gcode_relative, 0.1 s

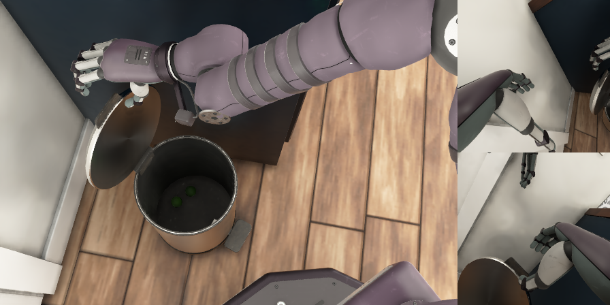R 697 22 660, 31 38 -87, 58 65 49, 64, tips 15 3 140, 21 82 141, 4 82 140, -12 83 136, -27 86 121. L 650 258 800, 0 0 -100, -100 0 0, 114, tips 15 24 137, 21 -109 141, 4 -109 141, -13 -110 136, -28 -111 118. Camera 271 57 1389, 28 -19 -94, -57 -82 0

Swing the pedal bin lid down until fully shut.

T1 G91 G1 X0.0 Y0.0 Z0.0 A0.0 B0.0 C0.0 S64.5
